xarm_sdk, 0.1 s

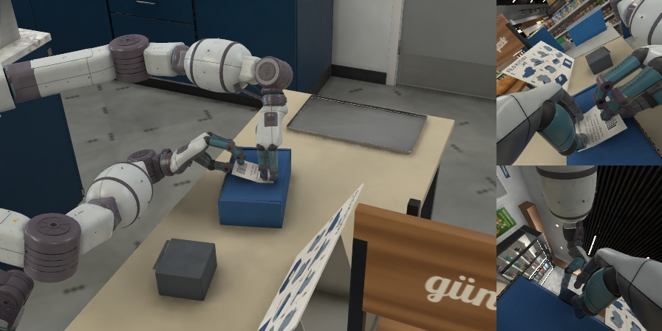R 848 269 112, 91 8 -41, 40 4 91, 16, tips 22 40 154, 30 75 155, 5 76 154. L 935 268 101, 0 0 -100, -20 98 0, 29, tips 21 -33 153, 30 -82 154, 6 -83 154. Base. Camera 1236 -1097 1084, -21 80 -57, 97 22 -4
right.set_servo_cartesian([848.3, 268.9, 112.3, 113.9, 0.1, 95.2])
right.set_gripper_position(111)
right.move_thumb(21.8, 39.6, 153.7)
right.move_index(29.7, 75.4, 155.1)
right.move_middle(5.3, 75.7, 154.0)
left.set_servo_cartesian([934.9, 267.8, 100.7, 179.9, 0.1, -168.6])
left.set_gripper_position(208)
left.move_thumb(21.4, -32.9, 152.7)
left.move_index(30.0, -82.2, 154.2)
left.move_middle(5.9, -82.7, 154.0)
base.move(0.0, 0.0, 0.0)

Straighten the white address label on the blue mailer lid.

right.set_servo_cartesian([844.6, 269.7, 110.8, 114.2, 0.1, 95.2])
right.set_gripper_position(88)
right.move_thumb(21.8, 42.4, 152.8)
right.move_middle(5.3, 76.1, 154.3)
left.set_servo_cartesian([935.8, 269.7, 77.5, 178.9, -0.5, -168.5])
left.set_gripper_position(280)
left.move_thumb(22.2, -30.9, 153.4)
left.move_index(30.0, -90.0, 156.0)
left.move_middle(5.8, -89.2, 157.1)
base.move(-0.2, 0.0, 0.0)
